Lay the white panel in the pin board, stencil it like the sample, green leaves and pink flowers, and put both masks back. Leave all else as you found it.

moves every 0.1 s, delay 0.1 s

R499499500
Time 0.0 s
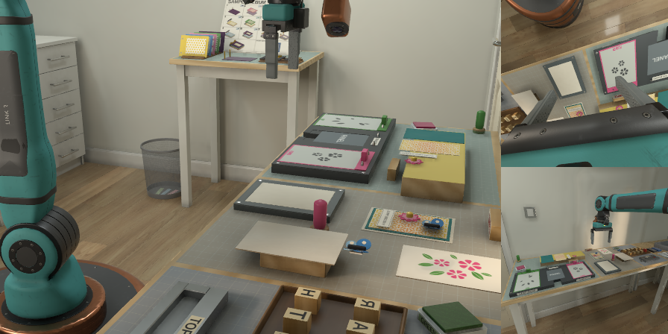C519 R517549534500600500539500592110

B500502497
B499506489
B499511478
B498517467
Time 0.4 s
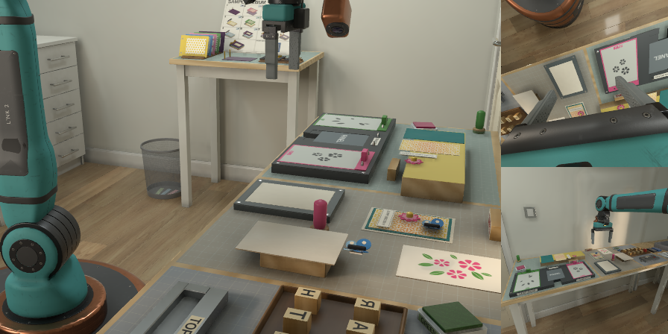C519 R517549531500600500542500591110

B498523457
B498528448
B498532440
B497535433
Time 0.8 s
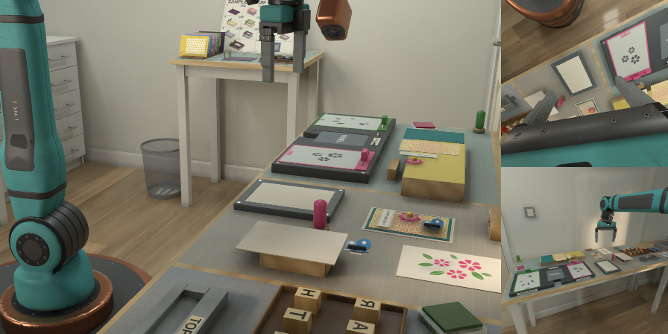C519 R517549520500600500555500583110

B497538428
B498541424
B498542421
B498542421
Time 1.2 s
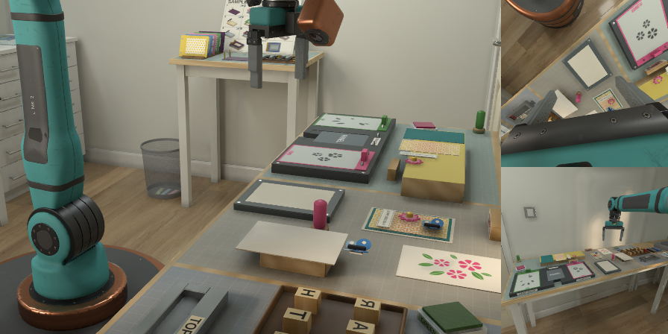C519 R514549505500600500571500571110

B498541422
B498540424
B498537428
B498534434
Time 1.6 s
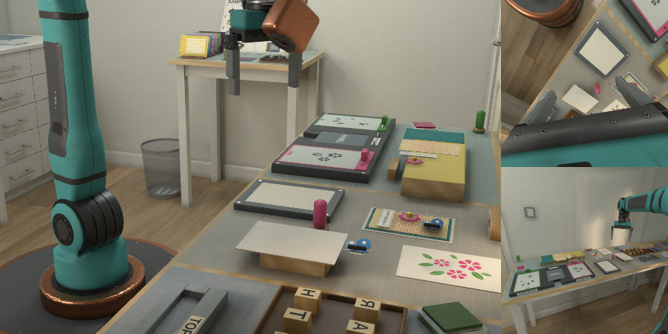C519 R505549488500600500587500550110

B498531441
B498527450
B498522459
B498516469
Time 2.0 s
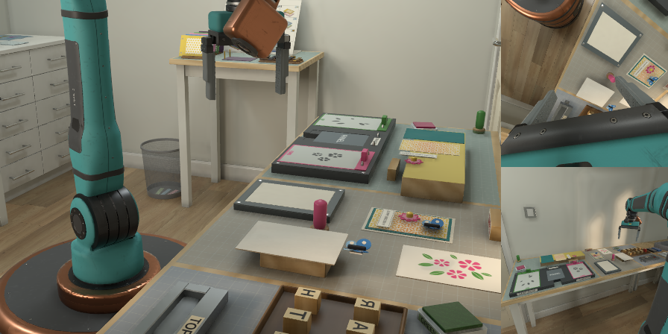C519 R498549479500600500593500536110

B498510479
B499505490
hold
hold
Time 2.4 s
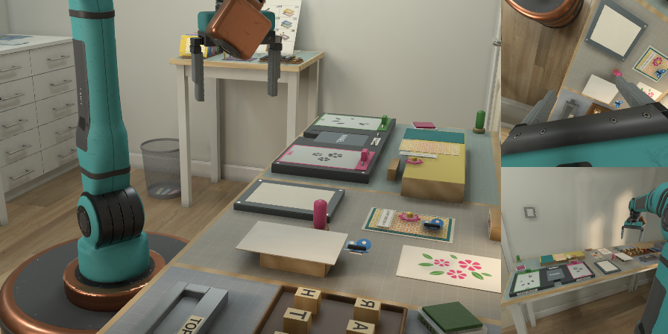C519 R496549476500600500595500532110

hold
R502504497500496500500
R507511491500491500500
R514524481500482500500
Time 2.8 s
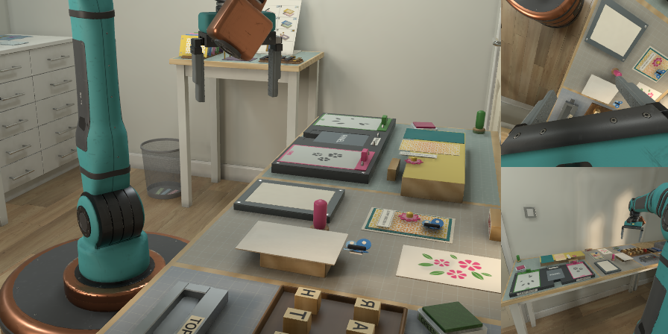C519 R497550475500600500593500536110

R521535473500475500500
R526544466500469500500
R528548463500466500500
R529550462500464500500
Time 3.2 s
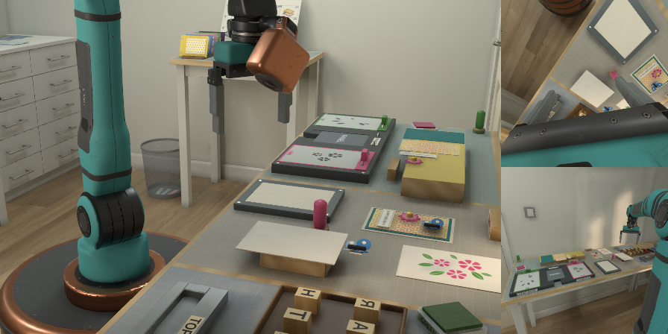C519 R505563466499600500578500562110

R529551462500464499500
R528553463499466499500
R525553466499469499500
R520549473499475499500
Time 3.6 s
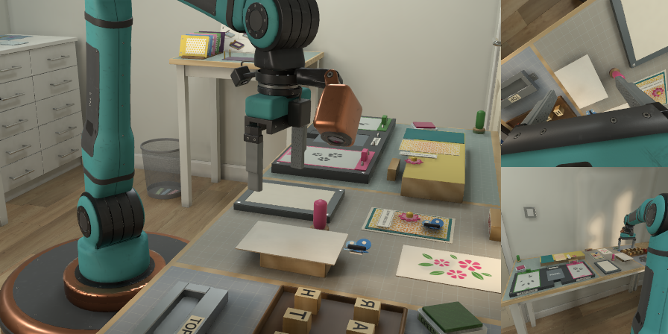C519 R513578455500600500552500585110

R514542481500482500500
R508530489500489500500
R503520495
R501510498
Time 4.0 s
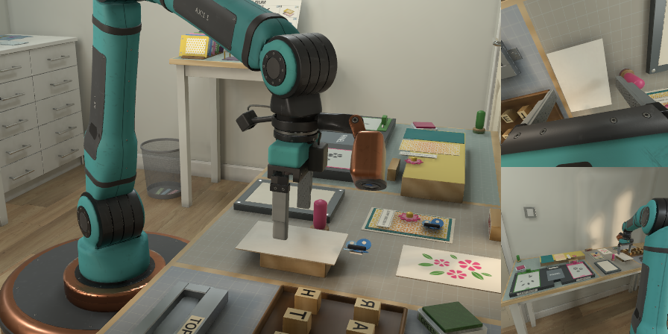C519 R518591449499600500534500594110

hold
hold
hold
hold
hold
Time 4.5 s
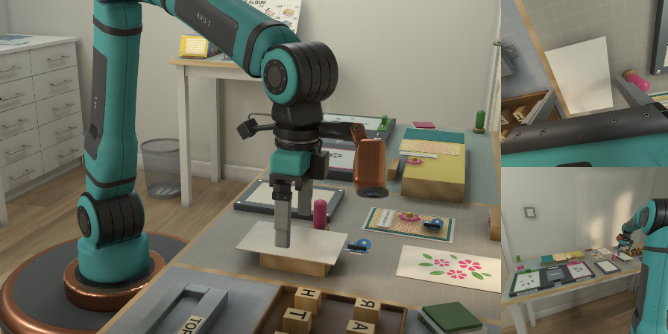C519 R518593448499600500533500594110

hold
R498498501
R497497501
hold
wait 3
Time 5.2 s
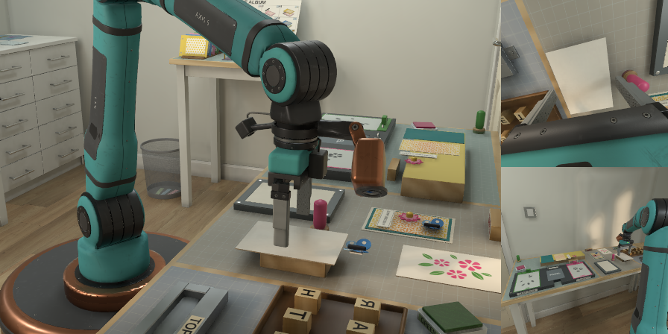C519 R518593448499600500534500594110

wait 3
R500503500
R500508500500499499500
R501512500
R500512500
R500510500
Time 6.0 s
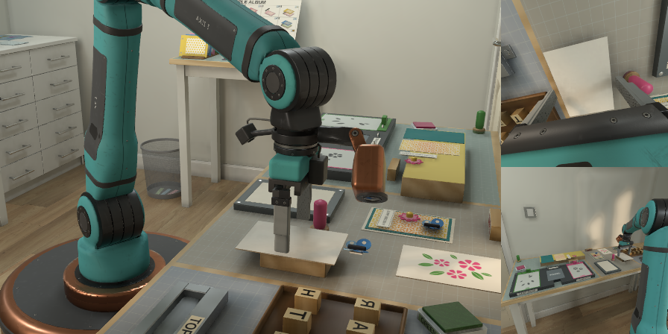C519 R518596448500600500533500594110

R499507500
hold
hold
hold
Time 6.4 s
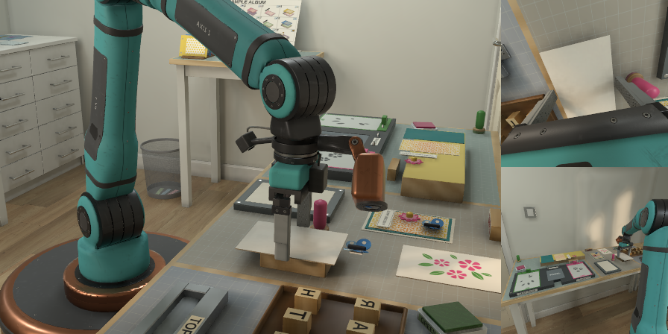C519 R518598448500600500533500595110

R499499500500500500497
hold
R499499501500500500497
hold
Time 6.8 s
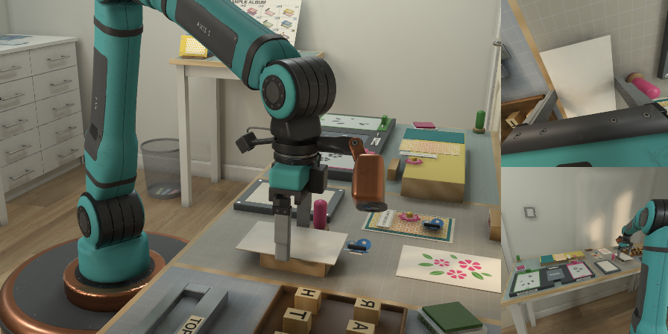C519 R518598448500600500533500595105

R499499501500500500497
hold
hold
R499499500500500500496
R499499500500500500509
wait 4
R499490501
R499481501
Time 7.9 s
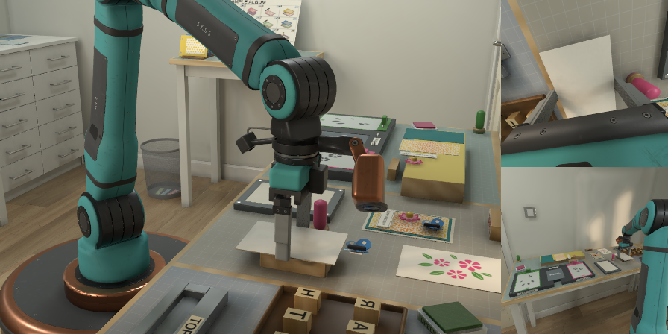C519 R518599448500600500533500595105

R500471504
R501466509
R505470525
R509476542
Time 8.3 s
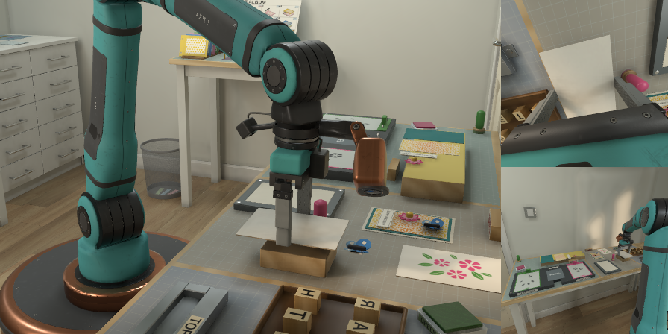C519 R518590449500600500533500594105

R514485558
R516492567
R517497572
R517498573
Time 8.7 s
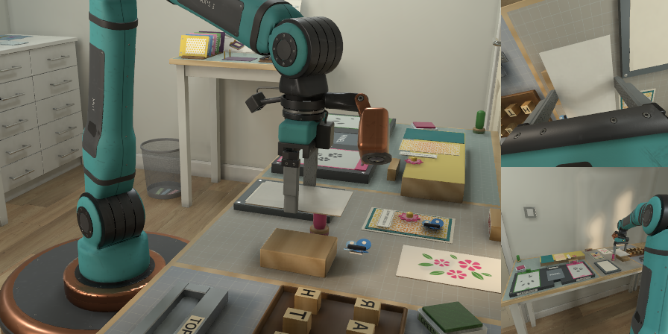C519 R523586467500600500533500595105

R517499574
R517499574
R517499574
R517499574
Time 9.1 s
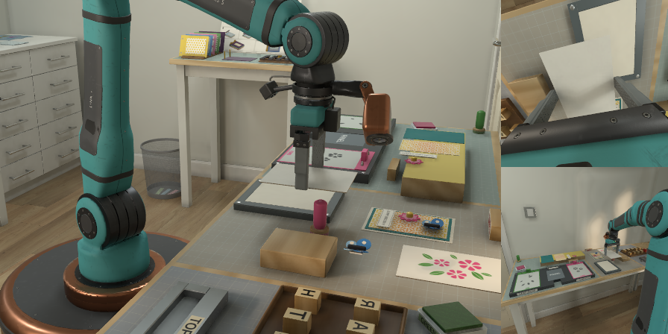C519 R528586488500600500533501595105

R517499574
R517499574
R517499574
R517499574
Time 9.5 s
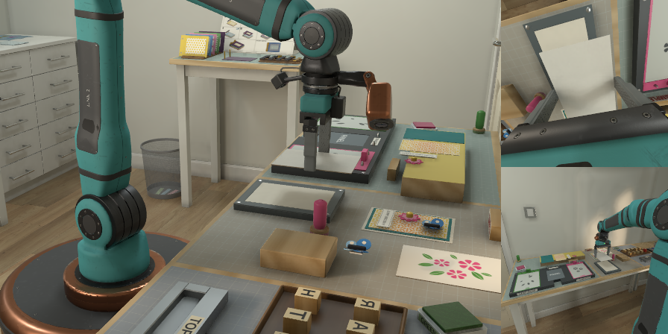C519 R534586514500600499533501595105

R517499574
R518498574
R518499574
R518499574
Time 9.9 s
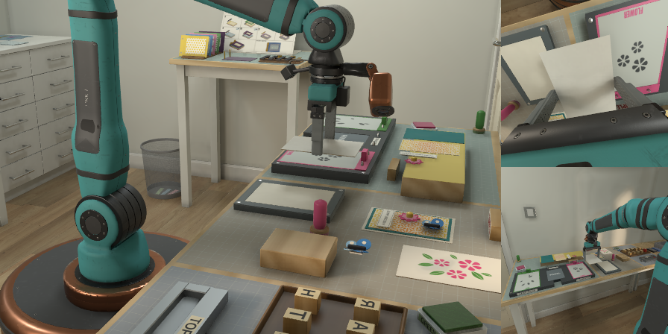C519 R539586534500600499533501595105

R517499574
R517499574
R517499574
R518499574
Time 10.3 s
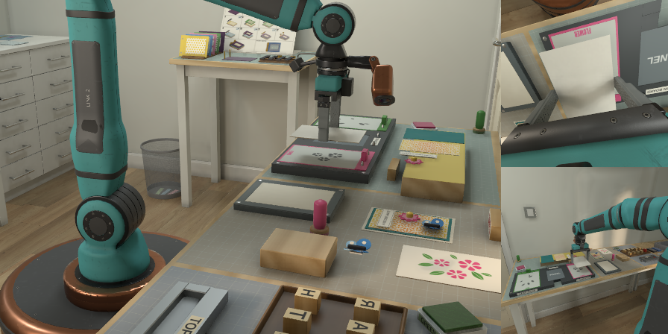C519 R545586561500600499533501595105

R518499575
R518500574
R517506570
R515513562
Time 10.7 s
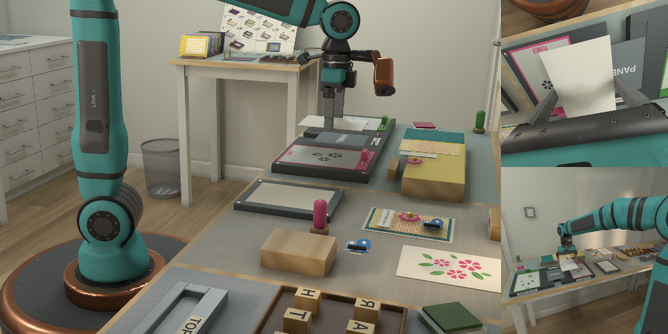C519 R551586584500600499533501595105

R511523547
R507529531
R503527516
R501520507
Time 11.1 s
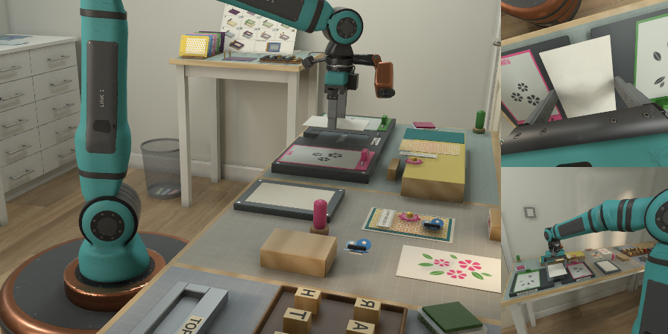C519 R555593598500600500533500595105

R500511503
hold
hold
hold
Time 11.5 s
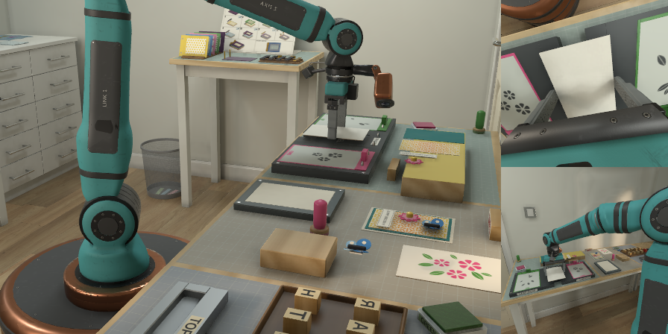C519 R555598600500600500533500595105

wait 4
R500500500499501498500
R502502499499500497500
R503503499499500495500
R503504499500500495500
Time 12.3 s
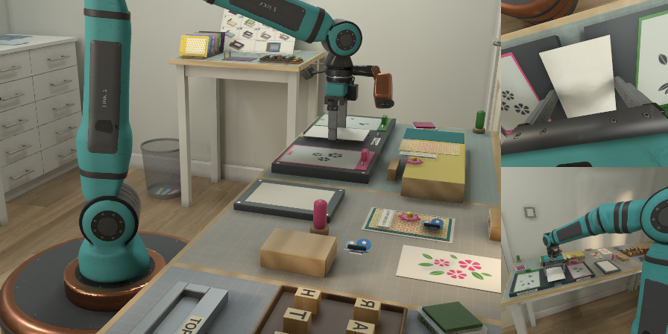C519 R556598599502600499533500594105

R502504500500500496500
R500504500
R499503500
hold
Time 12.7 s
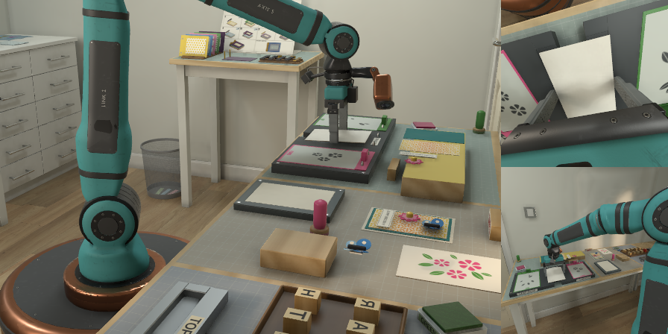C519 R556600599506600500533499594105

R497500501500500500497
R496500502
R496500502500500500497
R496500502
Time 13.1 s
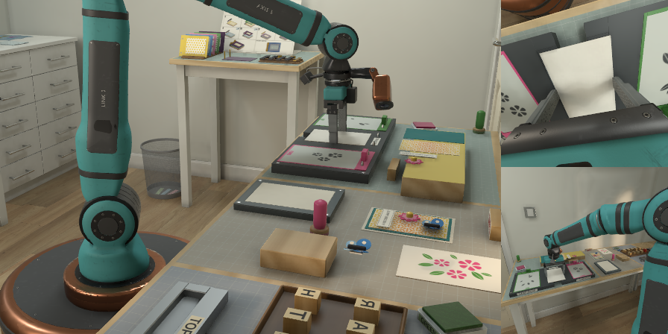C519 R556600599506600500533499594098

R497500501500500499497
hold
R498500501500500500497
hold
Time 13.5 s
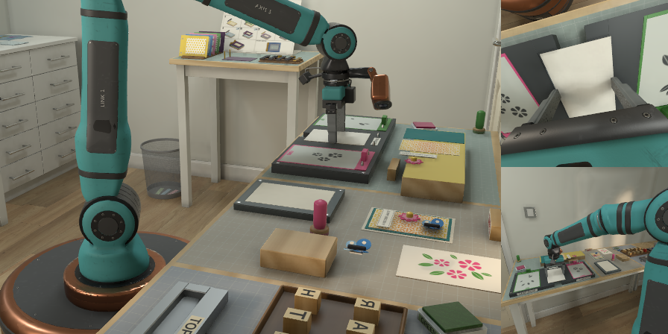C519 R555600599506600499533498594092

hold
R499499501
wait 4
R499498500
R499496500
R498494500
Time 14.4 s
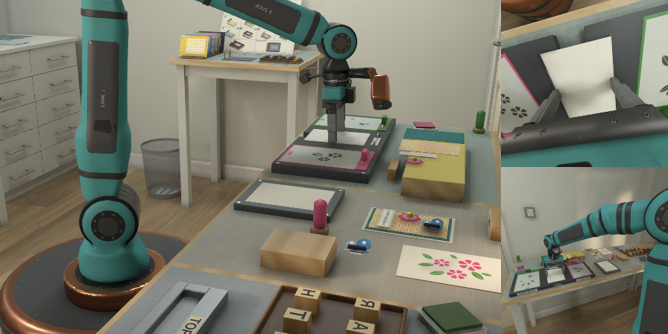C519 R555600599506600500533499594092

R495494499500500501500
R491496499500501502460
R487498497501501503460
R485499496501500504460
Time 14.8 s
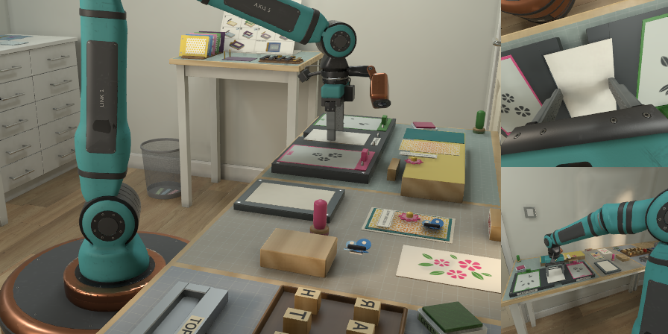C519 R553599599504600500533499594064

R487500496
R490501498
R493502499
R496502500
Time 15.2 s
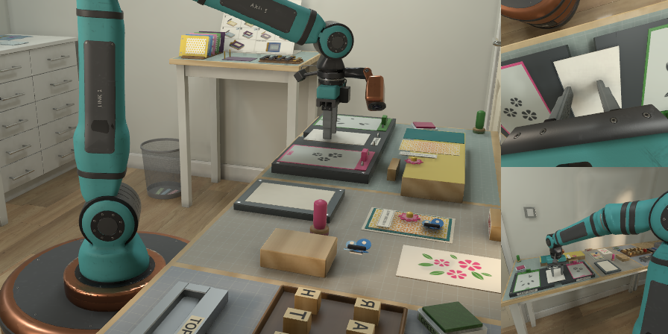C519 R550599598502600501533499594046

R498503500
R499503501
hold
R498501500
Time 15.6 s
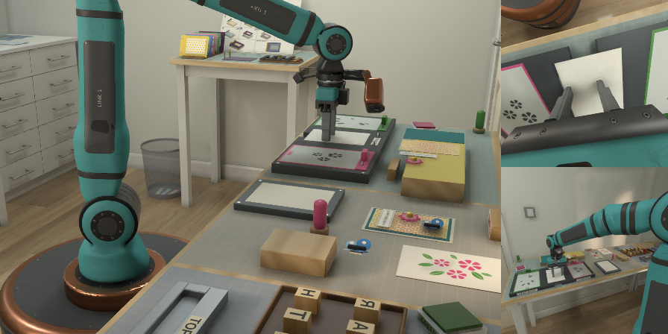C519 R550600598501600501533499594046

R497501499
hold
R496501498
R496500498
